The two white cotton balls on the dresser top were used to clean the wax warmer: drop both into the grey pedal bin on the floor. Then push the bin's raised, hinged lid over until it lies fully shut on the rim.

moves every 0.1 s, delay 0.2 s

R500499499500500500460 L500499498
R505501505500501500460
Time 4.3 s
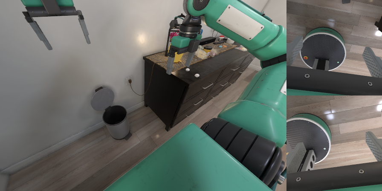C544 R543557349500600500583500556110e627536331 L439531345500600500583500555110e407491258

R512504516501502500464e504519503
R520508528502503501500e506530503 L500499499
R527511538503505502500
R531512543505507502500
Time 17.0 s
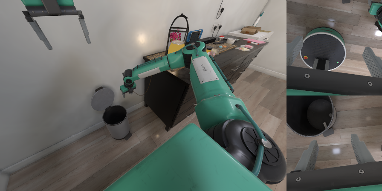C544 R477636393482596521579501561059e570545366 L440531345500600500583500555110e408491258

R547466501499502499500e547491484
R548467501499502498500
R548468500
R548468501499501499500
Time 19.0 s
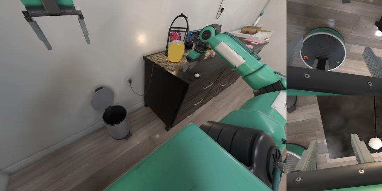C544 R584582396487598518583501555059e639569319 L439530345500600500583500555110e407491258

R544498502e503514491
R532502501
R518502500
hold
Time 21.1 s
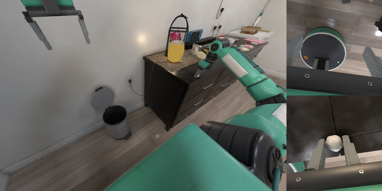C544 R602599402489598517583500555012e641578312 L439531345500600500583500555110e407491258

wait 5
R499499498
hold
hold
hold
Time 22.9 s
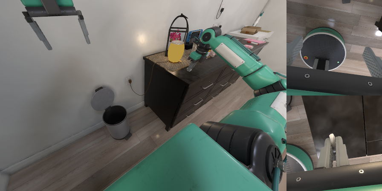C544 R577587400489598517583499555006e636564323 L439531345500600500583500555110e407491258

R445518495
R445519495e480474522
R446520495e475474526
R447520496e472478527
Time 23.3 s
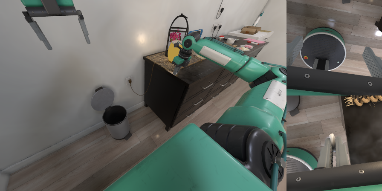C544 R557593399489598517583499555006e632558330 L439531345500600500583500555110e407491258

R446523496e468482529
R447523496
R448524496
R448524496
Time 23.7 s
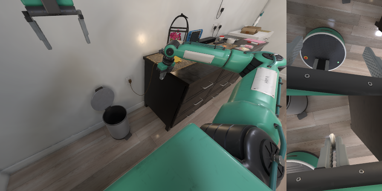C544 R535602397489598517583499555006e620548341 L439530345500600500583500555110e407491258

R448525497
R448526496e452492526
R449528496e451495524
R451528496501499501500e449500522
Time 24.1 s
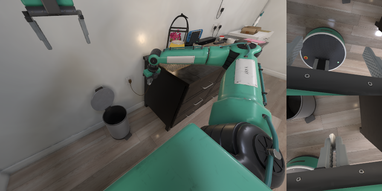C544 R510615396489598517583500555006e599542355 L439530345500600500583500555110e408491258

R451529497
R452531497502499501500
R452532497502498502500
R453533497e450515512
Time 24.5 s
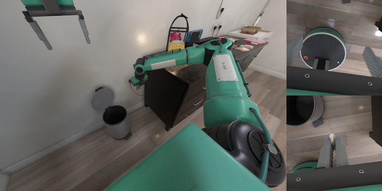C544 R489628394489598517583500556006e578543364 L439531345500600500583500555110e408491258

R454534497501498502500e450515509
R455535497502498502500
R457536498502498502500
R458538498502498502500
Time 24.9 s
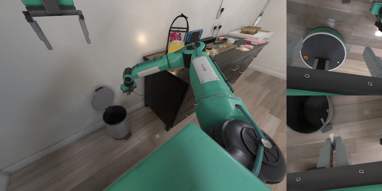C544 R472641393487597518582500558006e562548367 L440531345500600500583500555110e408491258

R459539498502498502500
R460540498502498502500e454529496
R462541498502498502500 Le500502502
R466544498502498502500
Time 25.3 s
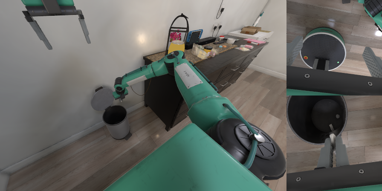C544 R454657392484597520580501560006e544559368 L440530345500600500583500555110e408491258

R470546499502498502500
R477552499502498502500
R483553501502498502500
R490554501e476544481
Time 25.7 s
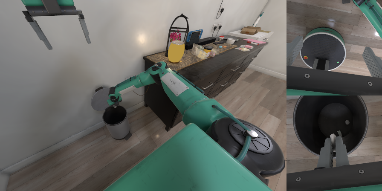C544 R438679391481596521578502563006e523577363 L440531345500600500583500555110e408491258

R495552501502499501500e479542479
R498543501e484537481
R501531501501499501540e490529485
R501516501501499500540
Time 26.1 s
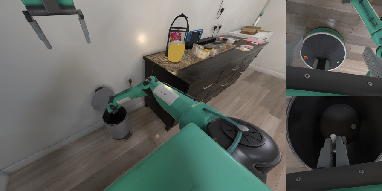C544 R434699391479595522577502564006e516590357 L440530345500600500583500555110e408491258

R502504501501500500538
R501499500
hold
hold
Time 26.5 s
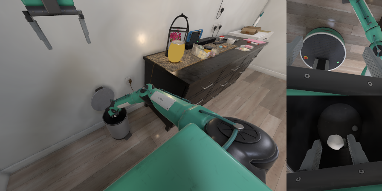C544 R434708391479595522576502565057e514598353 L440530345500600500583500555110e408491258

hold
hold
hold
hold
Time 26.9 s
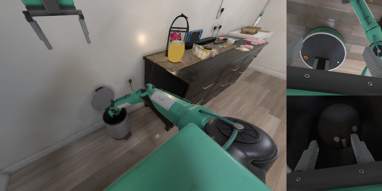C544 R434708391478595522576502564059e514597353 L440530345500600500583500555110e408491258

R501498500
hold
hold
hold
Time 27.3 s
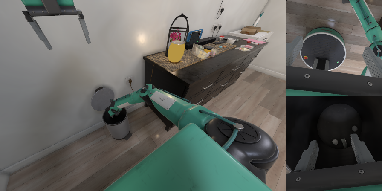C544 R434708392478595522576502564059e514597353 L440530345500600500583500555110e408491258

hold
hold
hold
hold
